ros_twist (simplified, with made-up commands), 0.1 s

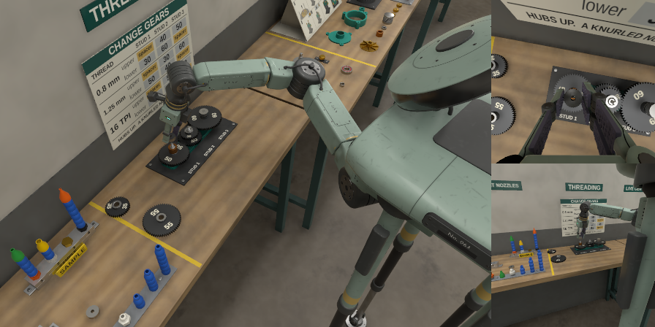R 794 216 126, 27 13 -95, 45 -89 0, 30. Base. Camera -24 648 1015, 48 -44 -76, -68 -73 0

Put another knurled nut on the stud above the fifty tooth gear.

twist: {linear: {x: 0.001, y: -0.001, z: -0.004}, angular: {x: 0.00, y: 0.00, z: 0.00}}
gripper: {position: 0.017}
cmd_vel: {linear: {x: 0.000, y: 0.000}, angular: {z: 0.00}}
